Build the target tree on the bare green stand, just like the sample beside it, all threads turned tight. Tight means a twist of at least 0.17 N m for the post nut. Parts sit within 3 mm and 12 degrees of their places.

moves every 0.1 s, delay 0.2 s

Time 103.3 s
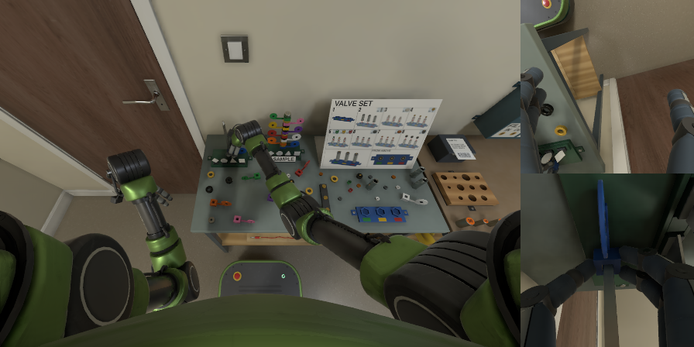C560 R465685388457590499504501400022t500481645i512519646m488519647e530639294 L402660322500600500407500536123t500571647i512431647m488431647e443656251 E500560

R504494500t500497500i500504500m500504500 Lt500490499i500511499m500510499
R507487499500501501500t500494500i500506500m500507499 Lt500490499i500512500m500511499
R516477496500502501500m500506500 Lt500489500i500513500m500512500
R527467492500503500500m500504500 Lt500488499i500513495m500513497
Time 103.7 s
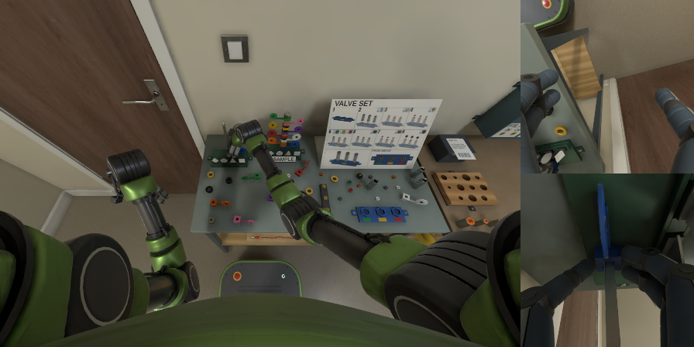C560 R465684388456590499504501400029t500477645i512523647m488523647e530639294 L402660322500600500407500536096t500558646i512445646m488445647e443656250 E500560

R539461486500505499500t500498501m500501500 Lt500488494i500513490m500513492
R549461480500506498500 Lt500488490i500514485m500513486
R556466474499508497500 L504500501500501500500t500487485i500510488m500512487
R560472469499509496500 L510500505500504500500t500489489i500504493m500504493
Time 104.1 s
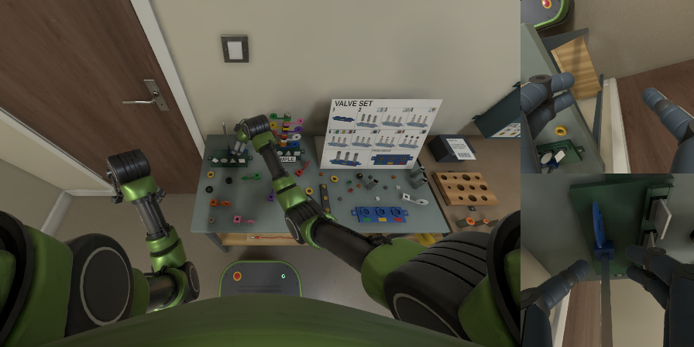C560 R476673384457590502498501400038t500472645i512527647m488527647e536643290 L402660321500600500407500536060t500541641i512464637m488463639e443656250 E500560

R562479466499509496500 L522504512500508500500t500496493i500502498m500504496
R563484463499510495500 L536509520500513500500t500501500m500499500
R564489462499510495500 L548515527500517500500t500498498i500503499m500503498
R564492461499511495500 L555519531501520500500t500501500i500500501m500501500
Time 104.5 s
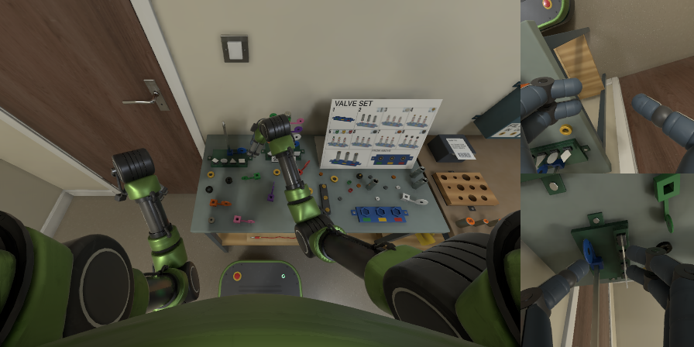C560 R493665376460592505490501401038t500472646i512527647m488527647e541648283 L406661324500600500409500541046t500532630i512469630m488469631e443656251 E500560

R563495460498512495500 L559521533501521500500t500497499i500502500m500503499
R563496460498512495500 L561522533501521500500t500499500i500500501m500501500
R563497460498513494500 L563521531500521499500
R563497461498514494500 L565520528500521499500i500499500m500499500
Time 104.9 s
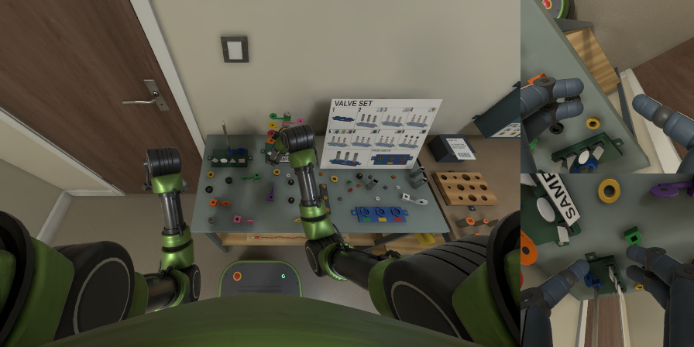C560 R514663364466594509477501403038t500472646i512527647m488527647e548653271 L423667334499600500420499560044t500532630i512471631m488471630e444656250 E500560

R563497461497516494500 L568517523501520499500
R563497462497517494500 L570515518501520499500
R564497462496518494500 L572511513501520499500
R564497463496519494500 L573509509500520499500
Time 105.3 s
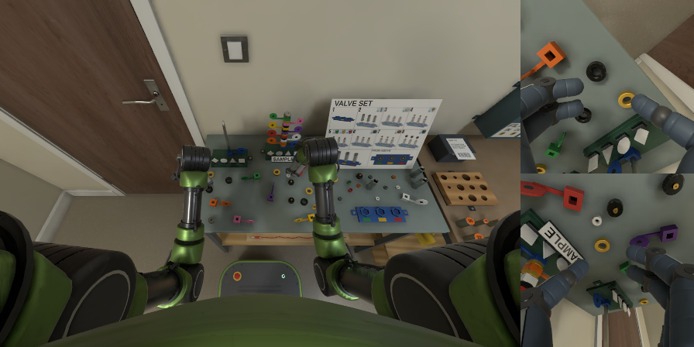C560 R534662352473596512462501408038t500472646i512527647m488527647e553655259 L444673344499600500436500577043t500531630i512470631m488471630e446656253 E500560

R565497465496521493500 L573507506500520499500
R565497466495522493500 L573505502500520499500
R564497468494524493500 L573503499500519499500
R563496469494524494500 L574501496500519499500
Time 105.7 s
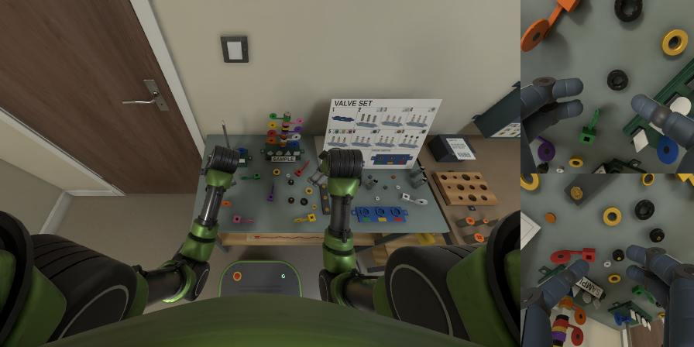C560 R555661341482597513443500418038t500472646i512527647m488527647e555656249 L468676347499600500454500589043t500531630i512470631m488470630e448655257 E500560

R562497471493524494500 L574500495501518499500
R561497472493524494500 L573499493500517499500
R558498475493524494500 L573498491500515499500
R555498476492523494500 L573497490500511499500
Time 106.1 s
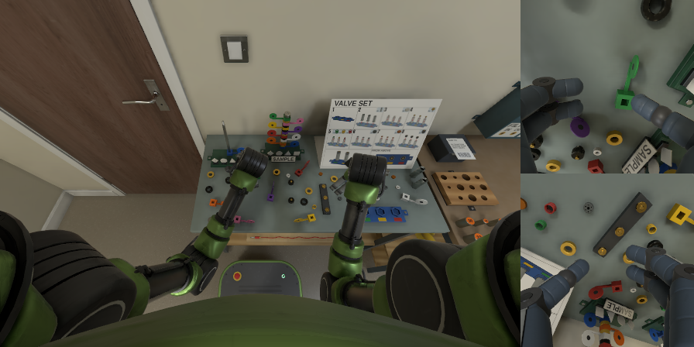C560 R575660331491599510424500436038t500472646i512527647m488527647e555656246 L492677347499600500474499597043t500531630i512470631m488470630e454655261 E500560

R546500480492520495500 L573497489500508499500
R535501485493515496500 L572496489
R522502490496510497500 L572496489500500499500
L572496489500496499500
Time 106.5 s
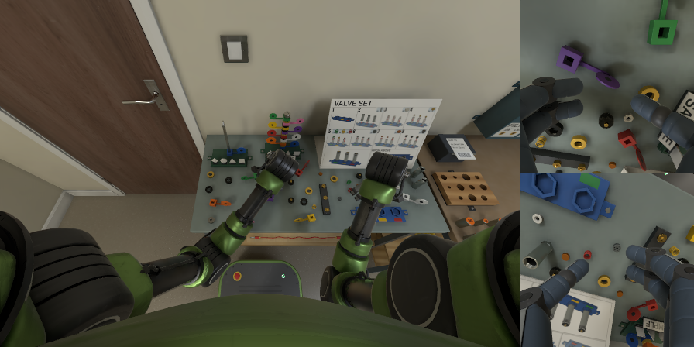C560 R593660324498600504410500456038t500472646i512527647m488527647e556656249 L515677344500600500486500599043t500531630i512470631m488470630e462652266 E500560

R504500497499502499500 L570497489500491499500
L566497490500486500500
L554497492500484500500
L537497494500486500500
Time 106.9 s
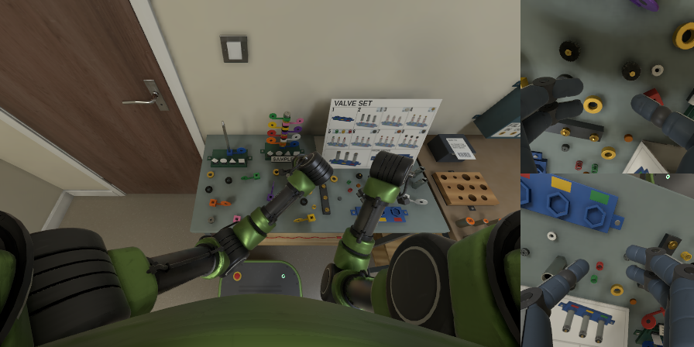C560 R597660322500600501408500462038t500472646i512527647m488527647e556656250 L539676341500600500481500598043t500531630i512470631m488470630e476647271 E500560

L520498496500490499500
hold
hold
hold
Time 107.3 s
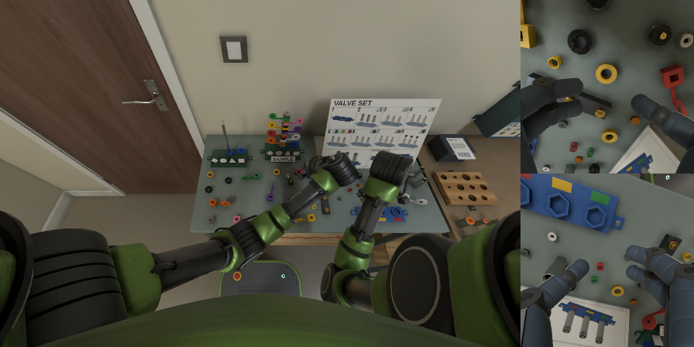C560 R597660322500600501408500462038t500472646i512527647m488527647e556656250 L551675339500600500467500594043t500531630i512470631m488470630e487641275 E500560

hold
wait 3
R497500500 L497499499
hold
hold
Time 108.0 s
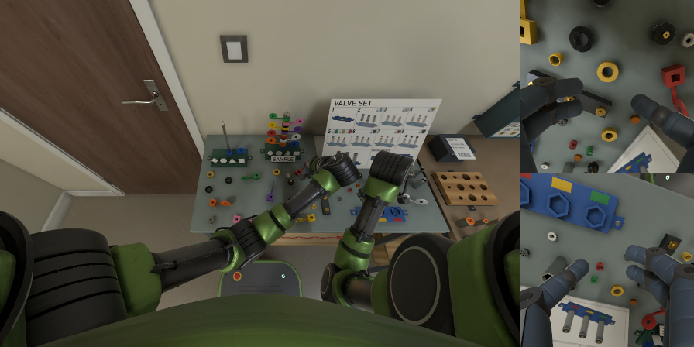C560 R597660322500600501408500462038t500472646i512527647m488527647e556656250 L551675339500600500466500594043t500531630i512470631m488470630e488640275 E500560

hold
R499499499
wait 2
L499504499
L500510499
L500520499
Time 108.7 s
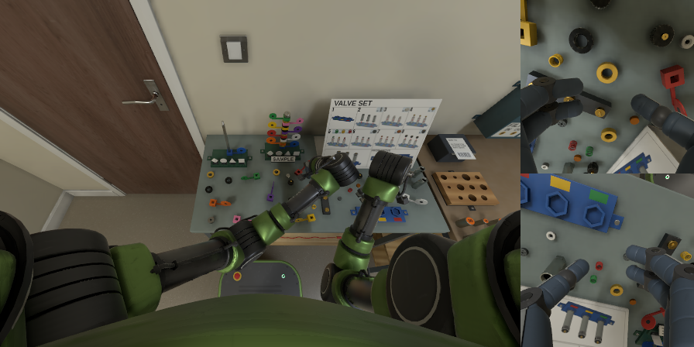C560 R596660322500600501408500462038t500472646i512527647m488527647e556656250 L551675339500600500466500594043t500531630i512470631m488470630e487640275 E500560

L500529499
L500536500
L499538499
L499531499
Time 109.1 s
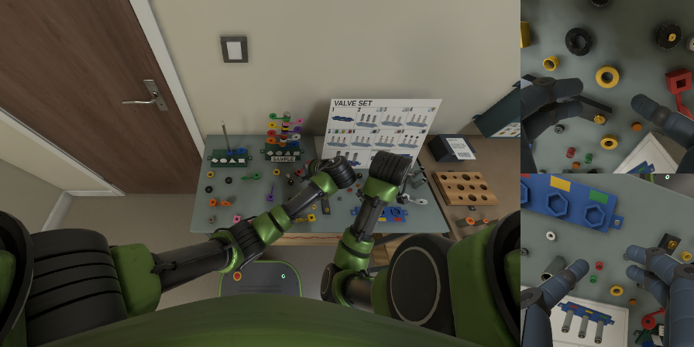C560 R596660322500600501408500462038t500472646i512527647m488527647e556656250 L551681339500600500466500594043t500531630i512470631m488470630e487641275 E500560

L499522499
L500512499501500500500
hold
hold
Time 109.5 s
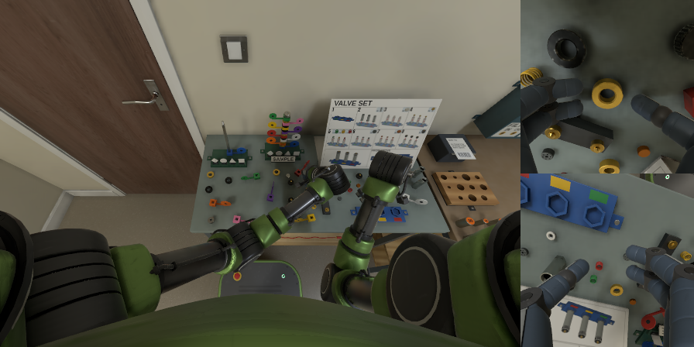C560 R596660322500600501408500462038t500472646i512527647m488527647e556656250 L551691339500600500466500594043t500531630i512470631m488470630e486642274 E500560

hold
Lt500496500i500504500m500504500
Lt500495500i500505500m500505500
Lt500495500i500505500
